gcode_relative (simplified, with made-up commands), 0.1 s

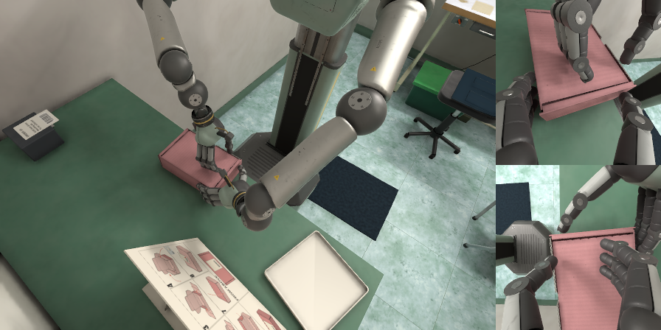R 515 35 871, -3 37 -93, 100 8 0, 64, tips 0 -41 145, 23 40 147, 0 41 147, -23 40 145. L 559 75 832, -31 -77 -56, -95 28 13, 126, tips 0 74 145, 23 -69 148, 0 -71 147, -23 -72 146. Base. Camera 867 365 1577, -46 -30 -84, -63 78 7

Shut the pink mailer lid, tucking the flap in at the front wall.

T1 G91 G1 X0.0 Y0.0 Z0.0 A0.0 B0.0 C0.0 S67.0
T2 G91 G1 X0.0 Y0.0 Z0.0 A0.0 B0.0 C0.0 S125.5
T2 M100 (index) 0.0 -1.2 0.0
